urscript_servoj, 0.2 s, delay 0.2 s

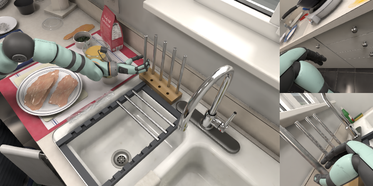R joints 16 134 -72 94 25 -59 -92, 288 -857 124, 73 -69 0, -69 -73 0, 22, tips 13 22 104, 18 57 105, 4 57 105. L joints -11 86 51 137 111 -97 72, 396 360 41, 0 0 -100, -100 0 0, 81, tips 13 10 103, 18 -89 104, 3 -89 105. Torso joints 139. Base. Camera -392 -875 775, 61 3 -79, 6 -100 1
servoj([0.2775, 2.3361, -1.2644, 1.6325, 0.4401, -1.0374, -1.6090]) # right
rq_move(184) # right
set_thumb([0.013, 0.022, 0.104]) # right
set_index([0.018, 0.057, 0.105]) # right
set_middle([0.004, 0.057, 0.105]) # right
servoj([-0.2006, 1.5029, 0.8892, 2.3960, 1.9355, -1.6903, 1.2579]) # left
rq_move(0) # left
set_thumb([0.013, 0.010, 0.103]) # left
set_index([0.018, -0.089, 0.104]) # left
set_middle([0.003, -0.089, 0.105]) # left
set_torso([0.139])
set_base([0.000, 0.000, 0.0000])

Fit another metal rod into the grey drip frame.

rq_move(227) # right
set_thumb([0.013, 0.029, 0.104]) # right
set_index([0.018, 0.047, 0.106]) # right
set_middle([0.004, 0.049, 0.105]) # right
set_base([0.000, 0.000, 0.0001])
